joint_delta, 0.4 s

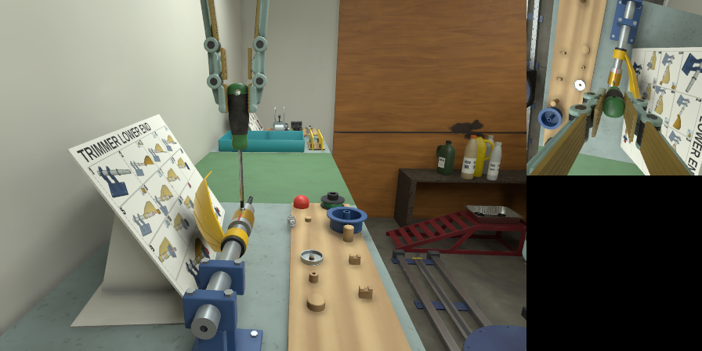R joints -24 47 59 0 74 -71, 916 389 322, 0 0 -100, 100 8 0, 31. Torso joints 147. Base. Camera 833 904 347, 9 -96 -28, -100 -9 -1

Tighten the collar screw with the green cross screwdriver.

R500501503500496644491 B500500500
